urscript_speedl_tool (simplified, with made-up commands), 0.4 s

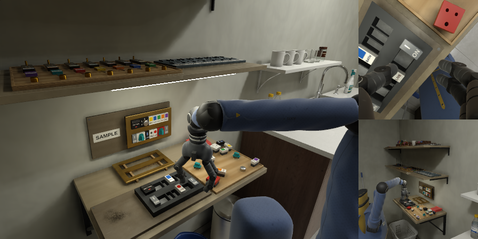R 73 526 668, 0 100 0, 94 0 -34, 75, tips 0 -50 176, 15 47 178, -15 47 178. Base. Camera 602, 1 38 93, 100 -2 0

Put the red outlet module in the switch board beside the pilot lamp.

speedl(in_tool([0.103, 0.062, 0.003, 0.01, 0.02, -1.42]), a=5)
rq_move(130)
set_thumb([0.000, 0.000, 0.000])
set_index([0.000, 0.000, 0.000])
set_middle([0.000, 0.000, 0.000])
set_base([0.000, 0.000, 0.000])
